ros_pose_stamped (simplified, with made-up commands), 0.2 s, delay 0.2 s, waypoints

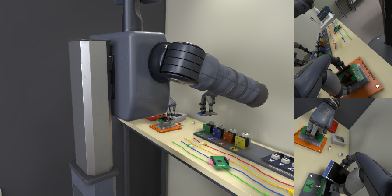R 583 82 118, 0 0 -100, 38 93 0, 50, tips 15 11 125, 24 76 126, 7 76 125, -10 43 56, -22 42 51. L 456 266 61, 0 0 -100, 13 99 0, 50, tips 15 -11 124, 24 -75 125, 6 -75 125, -10 -41 61, -21 -41 54. Base. Camera -408 -682 440, 60 78 -20, 79 -61 0
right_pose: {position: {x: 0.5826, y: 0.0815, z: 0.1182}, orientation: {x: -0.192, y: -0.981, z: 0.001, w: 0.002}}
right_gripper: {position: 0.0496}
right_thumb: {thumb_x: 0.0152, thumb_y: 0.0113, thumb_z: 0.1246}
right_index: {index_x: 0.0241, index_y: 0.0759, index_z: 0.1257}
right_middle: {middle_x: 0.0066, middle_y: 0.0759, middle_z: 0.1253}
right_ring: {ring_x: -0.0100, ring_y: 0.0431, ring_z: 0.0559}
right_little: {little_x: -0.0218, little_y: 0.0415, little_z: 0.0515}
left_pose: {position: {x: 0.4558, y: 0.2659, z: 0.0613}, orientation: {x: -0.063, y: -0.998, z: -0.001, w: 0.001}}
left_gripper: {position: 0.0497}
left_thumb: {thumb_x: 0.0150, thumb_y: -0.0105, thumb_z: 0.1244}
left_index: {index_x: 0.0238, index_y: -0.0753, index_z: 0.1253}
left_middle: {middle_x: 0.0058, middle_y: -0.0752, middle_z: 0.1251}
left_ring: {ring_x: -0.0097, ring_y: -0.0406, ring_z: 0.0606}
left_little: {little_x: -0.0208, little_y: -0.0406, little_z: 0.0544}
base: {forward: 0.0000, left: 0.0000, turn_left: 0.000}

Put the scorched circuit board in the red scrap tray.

right_pose: {position: {x: 0.5822, y: 0.0820, z: 0.1184}, orientation: {x: -0.192, y: -0.981, z: 0.001, w: 0.002}}
right_gripper: {position: 0.0358}
right_thumb: {thumb_x: 0.0163, thumb_y: 0.0293, thumb_z: 0.1226}
right_index: {index_x: 0.0233, index_y: 0.0668, index_z: 0.1244}
right_middle: {middle_x: 0.0061, middle_y: 0.0661, middle_z: 0.1229}
right_ring: {ring_x: -0.0101, ring_y: 0.0434, ring_z: 0.0557}
right_little: {little_x: -0.0212, little_y: 0.0408, little_z: 0.0522}
left_pose: {position: {x: 0.4660, y: 0.2935, z: 0.0923}, orientation: {x: 0.036, y: -0.999, z: -0.001, w: 0.001}}
left_gripper: {position: 0.0352}
left_thumb: {thumb_x: 0.0178, thumb_y: -0.0445, thumb_z: 0.1173}
left_index: {index_x: 0.0226, index_y: -0.0577, index_z: 0.1213}
left_middle: {middle_x: 0.0054, middle_y: -0.0587, middle_z: 0.1201}
left_ring: {ring_x: -0.0097, ring_y: -0.0416, ring_z: 0.0576}
left_little: {little_x: -0.0212, little_y: -0.0415, little_z: 0.0510}
